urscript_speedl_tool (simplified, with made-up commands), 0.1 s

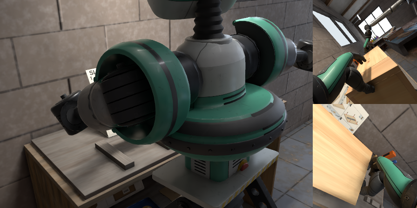R 313 416 1377, 5 100 5, -68 0 73, 22, tips 16 21 106, 16 73 108, 6 43 74, -10 40 66, -21 40 59. L 51 382 1157, 45 80 40, -59 60 -54, 84, tips 15 5 124, 24 -93 125, 6 -93 125, -10 -40 66, -21 -40 60. Base. Camera 1454, -1 38 92, 100 3 0

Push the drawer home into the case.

right: speedl(in_tool([0.000, 0.000, 0.000, 0.00, 0.00, 0.00]), a=5)
right: rq_move(198)
right: set_thumb([-0.005, -0.009, -0.011])
right: set_index([0.010, -0.003, -0.008])
right: set_middle([0.000, 0.000, 0.000])
right: set_ring([0.000, 0.000, 0.000])
right: set_little([0.000, 0.000, 0.000])
left: speedl(in_tool([0.001, -0.004, 0.004, 0.00, 0.00, 0.00]), a=5)
left: rq_move(74)
left: set_thumb([-0.002, -0.015, -0.002])
left: set_index([0.000, 0.000, 0.000])
left: set_middle([0.000, 0.000, 0.000])
left: set_ring([0.000, 0.000, 0.000])
left: set_little([0.000, 0.000, 0.000])
set_base([0.000, 0.000, 0.00])
